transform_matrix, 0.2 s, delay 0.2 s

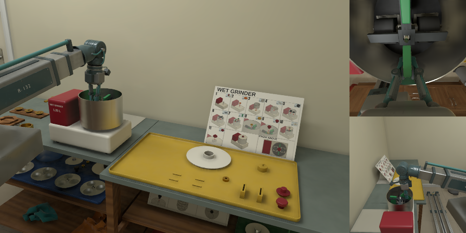R 225 510 228, -4 -7 -100, 98 -20 -2, 10. Base. Camera 722 -640 654, -11 92 -37, 99 14 5
matrix: 0.201 0.979 -0.037 0.225 0.976 -0.204 -0.075 0.510 -0.081 -0.021 -0.997 0.228; gripper: 0.010
base: 0.000 0.000 0.000

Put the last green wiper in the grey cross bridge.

matrix: 0.202 0.979 -0.039 0.226 0.975 -0.205 -0.084 0.510 -0.090 -0.021 -0.996 0.236; gripper: 0.000
